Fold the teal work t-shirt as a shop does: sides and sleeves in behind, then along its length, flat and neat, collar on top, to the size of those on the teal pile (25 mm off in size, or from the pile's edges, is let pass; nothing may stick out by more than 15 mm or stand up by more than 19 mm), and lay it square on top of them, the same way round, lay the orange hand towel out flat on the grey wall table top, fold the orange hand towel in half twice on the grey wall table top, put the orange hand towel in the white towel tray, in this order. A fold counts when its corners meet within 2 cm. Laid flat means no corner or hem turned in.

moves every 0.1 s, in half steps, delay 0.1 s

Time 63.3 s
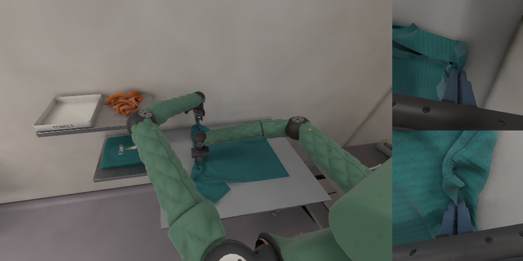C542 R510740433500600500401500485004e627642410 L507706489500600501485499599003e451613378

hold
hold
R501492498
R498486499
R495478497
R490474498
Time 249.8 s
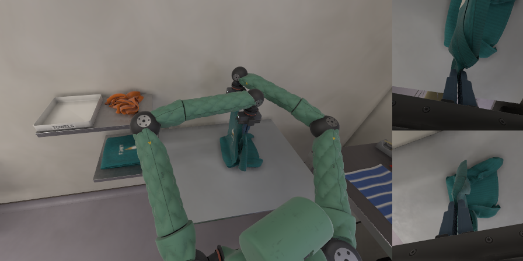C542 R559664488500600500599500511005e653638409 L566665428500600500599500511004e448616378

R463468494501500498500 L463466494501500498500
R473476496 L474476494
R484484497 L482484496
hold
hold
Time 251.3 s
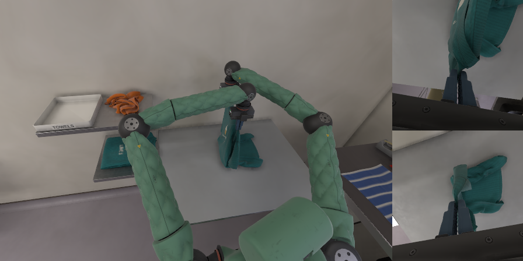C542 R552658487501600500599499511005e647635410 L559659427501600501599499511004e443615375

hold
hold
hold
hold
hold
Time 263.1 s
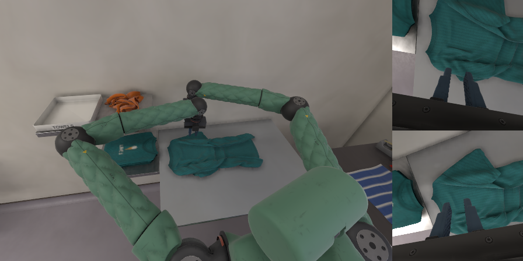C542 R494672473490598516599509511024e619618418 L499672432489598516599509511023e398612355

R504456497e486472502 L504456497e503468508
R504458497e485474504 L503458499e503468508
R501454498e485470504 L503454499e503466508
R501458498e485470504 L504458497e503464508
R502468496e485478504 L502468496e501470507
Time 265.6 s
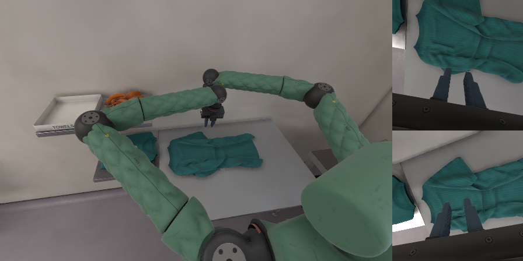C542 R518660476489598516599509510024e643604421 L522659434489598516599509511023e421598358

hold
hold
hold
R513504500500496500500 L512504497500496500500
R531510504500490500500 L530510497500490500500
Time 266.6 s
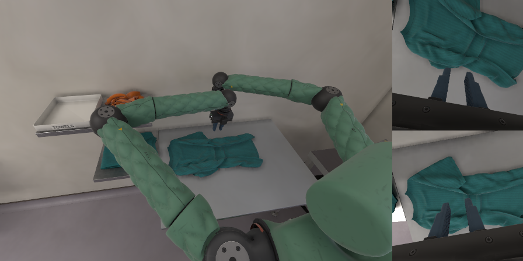C542 R532668479490599513594505533027e655610422 L535668434490599512594506533026e430600368

R584544515497464492500 L578544495499464493500e554522559
R582544514497464492500 L575542496499464493500e557526558
R582542514497464492500 L577544497499464493500e558526556
R580544513498464495503 L576544498497464492503e558530554
R578544513498466495500 L572542501497466492500e556532551
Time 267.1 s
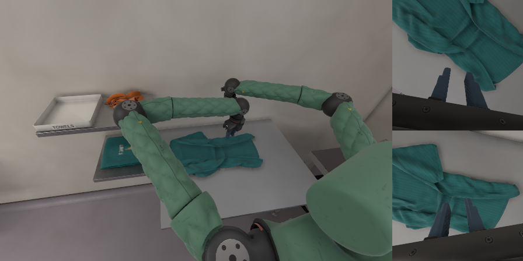C542 R553681484493599508579501562027e670617421 L555681433493599508579501562026e444604381

R580544513499466493500 L572544501499466493500e560534551
R577542514497464492500 L572544503498466495504e561534549
R575544514498464495500 L572544503498464495500e564536548
R575544514499464497500 L571544505500464496500e563538545
R576544512499464497500 L571546505499464497500e565538544
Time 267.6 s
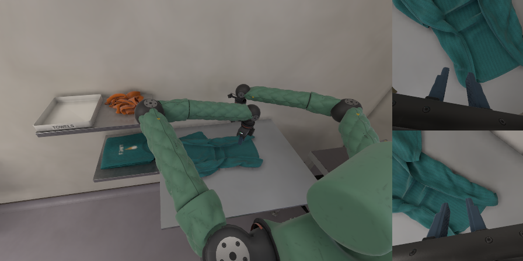C542 R574693488496600504555499584030e683624418 L574693435496600504555499584031e459610393

R574544511497464496504 L569546504499464497500e567536541
R575544514497464496500 L569544504499464497500e566540538
R572544512499464497500 L566544505500464496503e563544534
R572544512499464497500 L565544507500464496500e569538532
R572546512499464497500 L565546507499464497504e571542532
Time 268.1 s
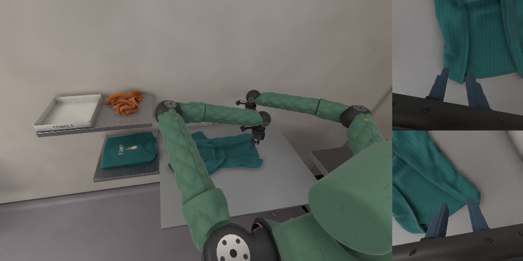C542 R593706492497600501524499597034e695630414 L592706436498600501524499597031e476617402

R569544513499466497500 L563544508499466497500e569546528
R567540512499466497500 L563542508500466496500
R560540509499468497503 L555540506502468496500
R548530507499474497500 L544530505501474498500
R533520505501482498500 L531522504499480497500
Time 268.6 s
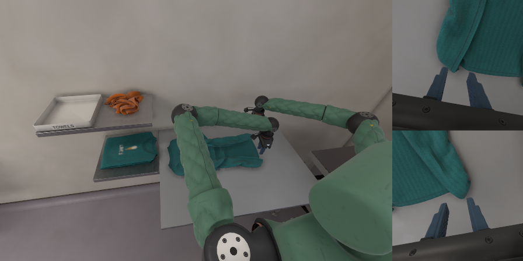C542 R610717495499600500495500600037e703636411 L608717439499600500495500600035e490626407

R522514501501486498500 L522514501501486498500
R512506499 L509506500
L504500497
hold
hold
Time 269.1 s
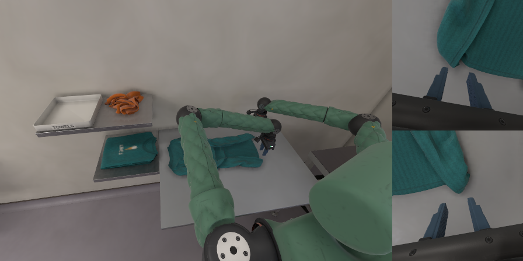C542 R614720496500600500489500599037e704637410 L611720439500600500489500599035e493628408

hold
hold
R497496496 L496496498
R495494497
hold
L497498496
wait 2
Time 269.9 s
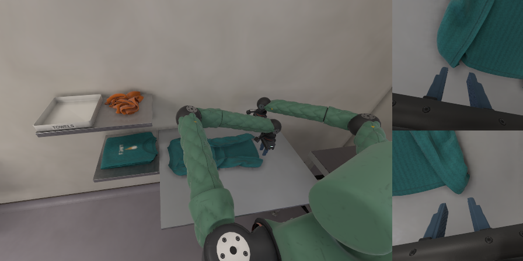C542 R613719496500600500489500599037e704637410 L611720439500600500489500599035e493628408

R499504497 L502504496
R498512499500500500503 L503512495500500500503
R496522500 L505520494e514524504
R493528501500500500508 L507526494e520522505
R493536501 L509536491e520530505
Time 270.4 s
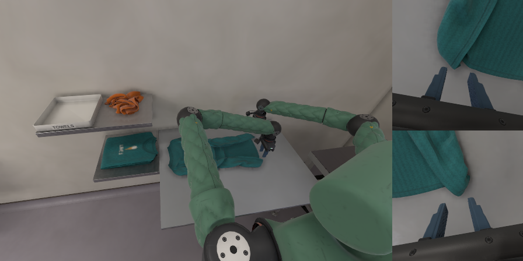C542 R613724496500600500489500599045e703639411 L612724439500600500489500599038e495630409

R494546499500500500504 L510546489e522542506
R495544502 L508548493
R496546498 L505548494
R498542499 L502542496500500500503
R499536497 L499534497e513528502
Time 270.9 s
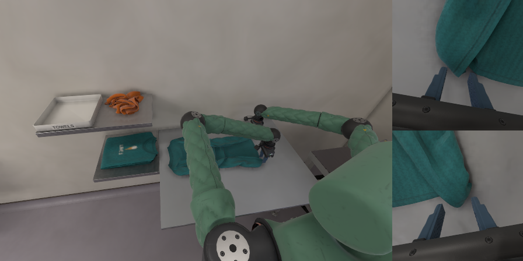C542 R612737497500600499489500599049e700646412 L614737437499600500489500599038e498638409

R499524497 L497526496
R497516496 L499516497
L499508497
R499500497 L499500497501500498497
hold
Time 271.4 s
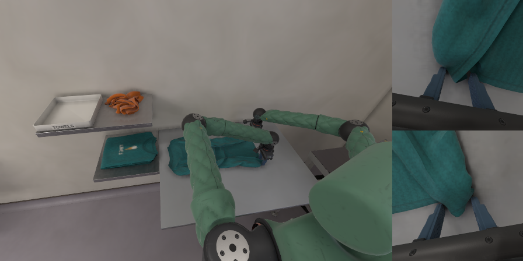C542 R612741497500600500489500599049e700648412 L614741437500600500489500599041e499640409

hold
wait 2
L498496499
R497494496501500498492 L498492499500500500496
R497492496
L497494496
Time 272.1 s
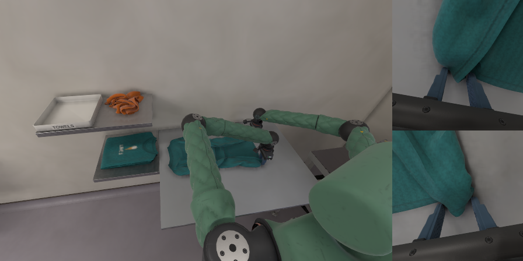C542 R612741497500600500489500599041e699648412 L614741437500600500489500599034e499640409

L497496496
hold
R499496497500500500494 L499496497500500500494
R498498499
hold
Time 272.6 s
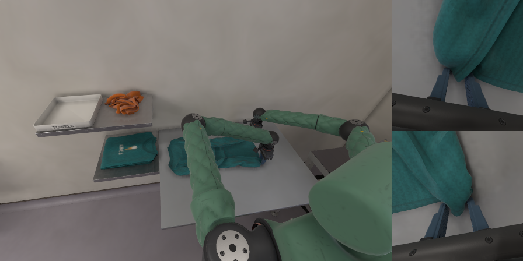C542 R612741497500600500489500599035e699648412 L614740437500600500489500599028e499640409

L496498498
R497496496500500500493 L496498498500500500494
hold
hold
hold
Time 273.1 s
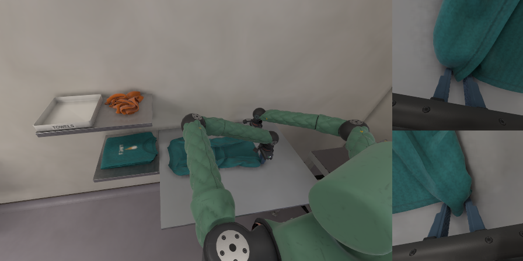C542 R612741497500600500489500599028e699648412 L613740437500600500489500599022e498640409

R499496497500500500493 L499496497500500500495
hold
hold
L496498498
hold
hold
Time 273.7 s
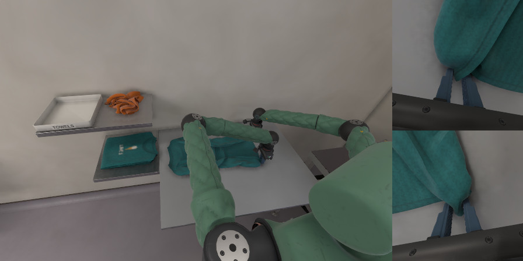C542 R612741497500600500489500599021e699648412 L613740437500600500489500599017e498640409

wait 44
R496496498500500500493 L499496497500500500494
hold
hold
R499498497500500500504
hold
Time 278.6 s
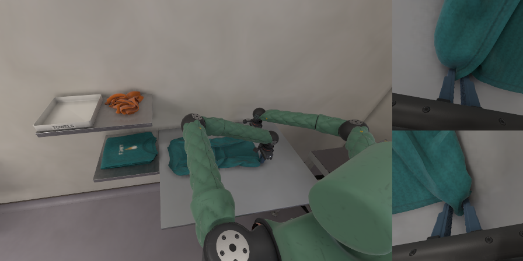C542 R611741497500600500489500599021e699648412 L613740437500600499489500599011e498640409

hold
R499496497501500498497
hold
hold
hold
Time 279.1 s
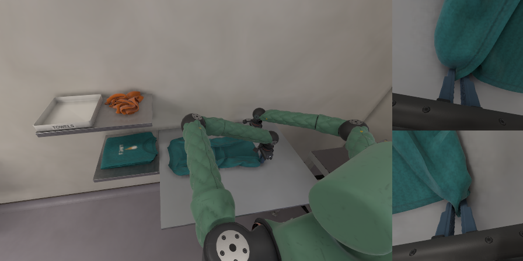C542 R611741497500600500489500599012e699648412 L613740437500600499489500599011e498640409

R499496497500500500497 L499498497501500498496
R497496496500500500497
R496496498500500500497 L496498498
Re481506507
R499496497500500500504
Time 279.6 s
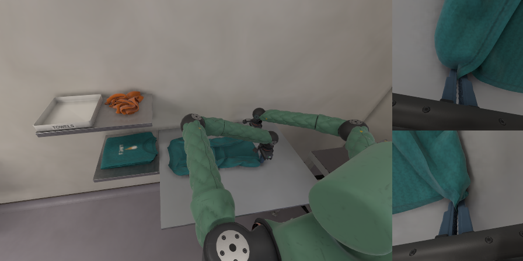C542 R611741497500600500489500599005e699648412 L613740437500600500489500599006e498640409

R499496497
hold
R498496499502500501495 L499496497502500501495
hold
L497498496500500500500
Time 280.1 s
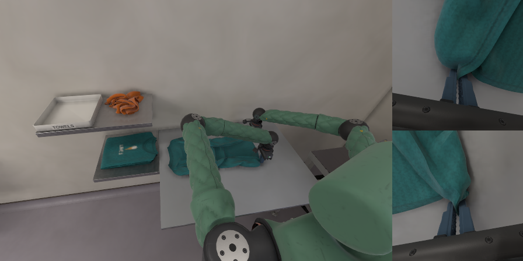C542 R611741497500600500489500599005e699647412 L613740437500600500489500599004e498640409

hold
hold
hold
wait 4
R499490497 L501490498
R499482497 L502484496
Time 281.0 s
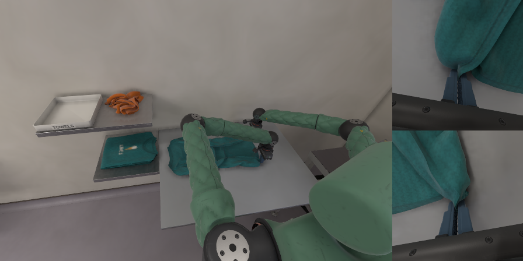C542 R611741497500600500489500599005e699647412 L613740437500600500489500599004e498640409

R501474498 L504476495
R503466499 L506470492
R504458502 L510462489
R505454504 L512458484e514484504
R505456509 L513458477
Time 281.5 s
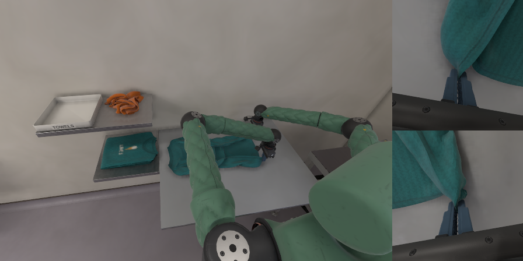C542 R612732497500600500489500599005e701643412 L615733435500600500489500599004e498635409

R504460511 L515460472
R502462514 L515464467
R501468516 L514468465
R502472514 L514474467
R501478512 L511478472
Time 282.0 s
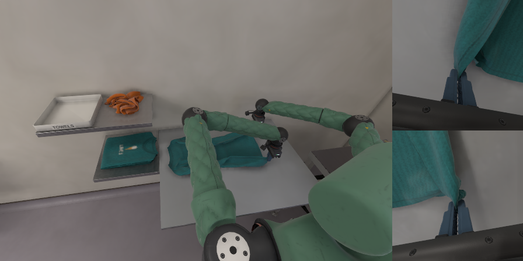C542 R613724501500600500489500599005e700640412 L619724428500600500489500599004e500630410

R501482507e478500509 L508482477
R500486504 L505486485
L502492492
hold
hold
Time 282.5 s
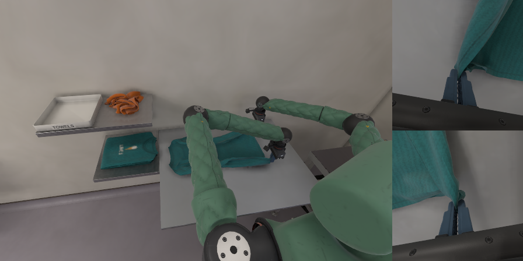C542 R614722503500600500489500599005e699639412 L621722424500600500489500599004e501629410

hold
L499496497
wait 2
R497494501 L499496493
R497494505 L501494485502500501500
R498492510499500502500 L502492477
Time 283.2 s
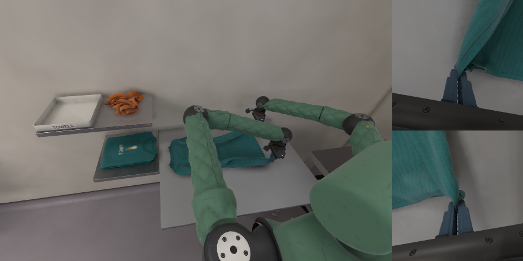C542 R614722503500600500489500599005e699638413 L621722424500600500489500599004e501628410

R498490513 L505490471503500504500
R499488517501500503500 L510490465505500504500
R498488519501500503500 L515488459505500504500
R500490518500500504500 L521490457505500504500e531492504
R503490517500500504500 L524492458505500504500e540488504
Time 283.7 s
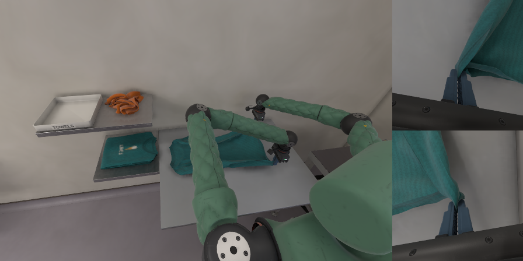C542 R614720508497600500489500599005e697639414 L624720416497600503489496599004e507625410

R507494514500500504500 L526494464506500507500e547496504
R508494511499498506500 L530496465506498507500e551500504
R514498507501496507500 L533498472506496507500e556504504
R520502505501494507500 L537502473506494507500e558506503
R524502505501494507500 L541502479506494507500
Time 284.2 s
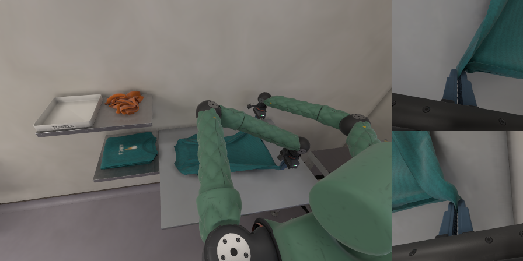C542 R617720512492600499486500599005e699641413 L632720408491599509488490599004e521622411

R524502505499496506500 L541504484504496506500
R522500504500498504500 L536504488502496505500
R517502501500498504500 L529504490503496504500
R513502502501498503500 L522502491
R509500500501498503500 L517500492502498501500
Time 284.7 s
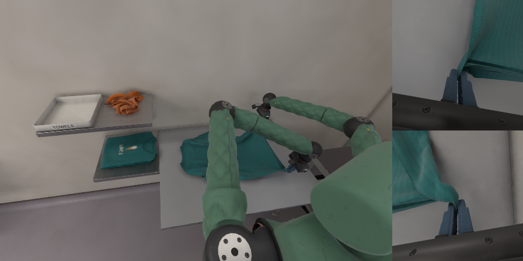C542 R623721513487599498483500598005e702643411 L642722405485598512485486598004e533623411

L509498495
R500496500
hold
hold
hold
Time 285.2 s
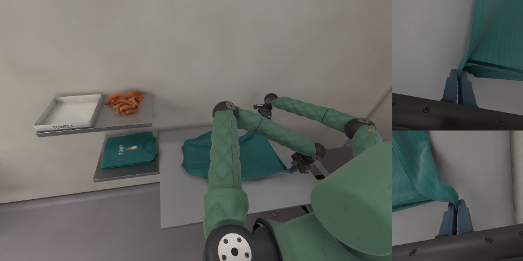C542 R624722513486599498482500598005e703644411 L643722405485598513484485598004e534623411

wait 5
R496500498 L497502496
R495506497 L497508496
R493514497 L495514497
R488518497 L490518498
R478520494 L479522497
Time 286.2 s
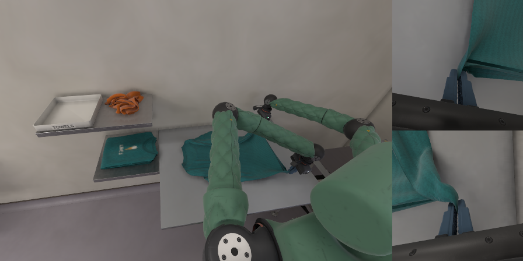C542 R623725512486599498482500598005e702645411 L642725405485598513484485598004e534625411

R469520494 L471524495e486518502
R465520495 L468522494
R469520494 L470522493
R478528494 L477528493
R488532497e468524511 L489532495
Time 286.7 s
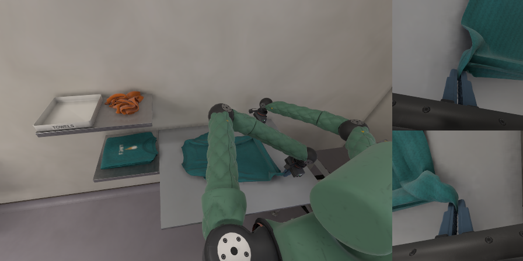C542 R617732511486599498482500598005e698649412 L636732404485598513484485598004e530627411

R498530499 L499532497
R504520502 L505524498
R507514499 L506516496
R505506498502500501510 L506510496500500500510
R503500499502500501509
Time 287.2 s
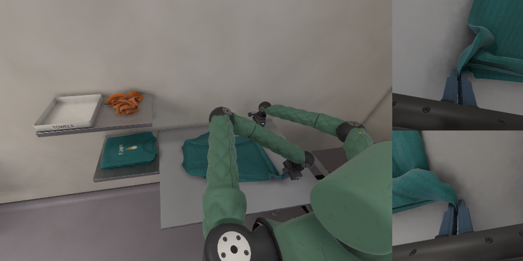C542 R618738511486599498481499598005e698651412 L637738405484598513485485598004e532632411

R498498499501502498500
hold
R496496498500500500500
hold
hold
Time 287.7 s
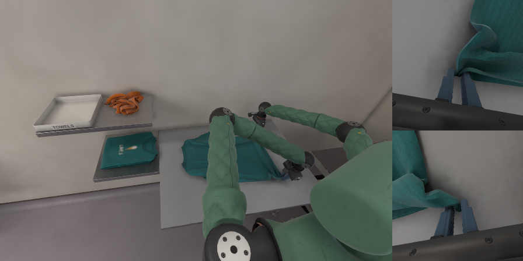C542 R618739512486599498482499598014e697651412 L637739404485598513484485598014e532632411

hold
hold
R499496497
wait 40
R499496497500500500514 L499496497500500500514
hold
hold
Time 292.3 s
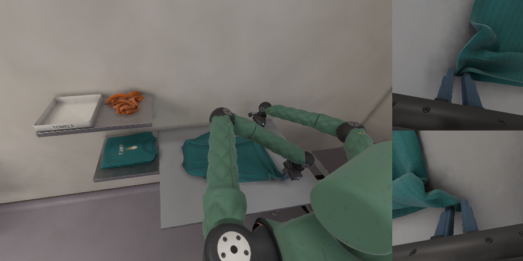C542 R618739512486599498482499598028e698651412 L637739404484598512484485598028e532632411

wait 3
R498496499 L500498496
R505494509 L508496488
R510492520 L517494479
R514486527 L520488472
R513478528 L521480470
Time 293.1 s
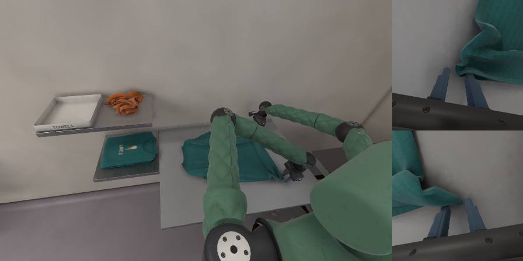C542 R620738515486599498482499598028e696651413 L640738402484598512484485598028e535632411

R509462522 L516464476
R505452513 L510454485e507484499
R501464503 L504464491e503484499
R500482500
R499498497 L499498497
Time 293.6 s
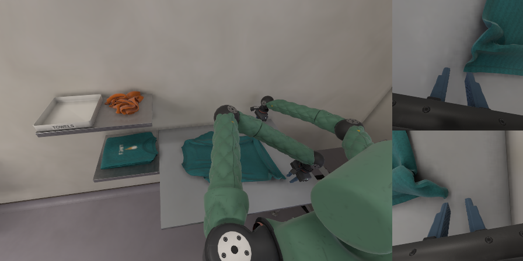C542 R622730519486599498482499598028e695649414 L643731398485598513484485598028e537628411

hold
hold
hold
hold
hold
hold
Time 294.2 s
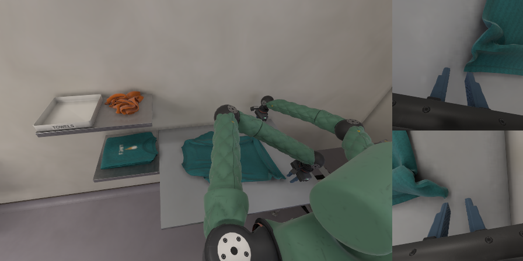C542 R622730519486599498482499598028e695648414 L643731398484598512484485598028e537628411

R495482496501502498500 L496484498499500497500
R490468493504502497500 L492470498
R477452492504502497500 L481456498497500496500
R466446488504502495503 L468448494495498496500
R447438486506504496500 L446442497496498494500
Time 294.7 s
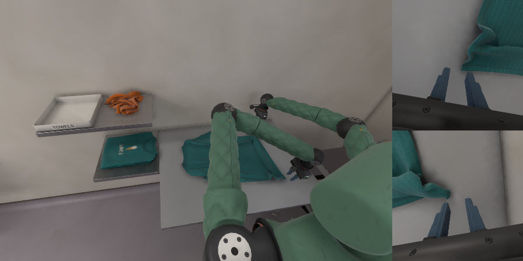C542 R618723518488599501483497599028e695644414 L639723398487599510484488598028e530624411

R433440484507506494500e458474518 L426440498496500494503e408476498
R424454484504508495500e446480521 L412452498494500495500e396480495
R421464485503508495500 L405460499494500495500e392488491
R429480486502510496500 L402472500493502497500e391494486
R433482488503510499500 L402476502495502497500e391498482
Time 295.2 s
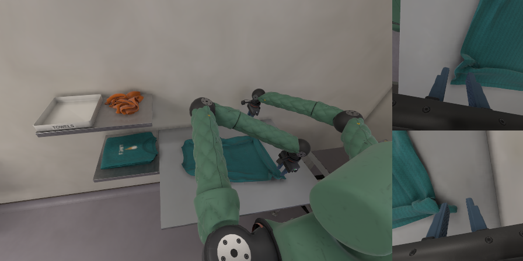C542 R599712515492600505490494599031e687637417 L617712398492600506484493598031e503617409

R437486488503508499503 L400480501495502497500e389498476
R435486487501508498500 L399484499496502498503e389498472
R433488486501508498500 L398486500496500498500e387500467
R433488488501508498500 L398486500496500498500e392504462
R433492488503508499500 L396488500495502497500e386502455
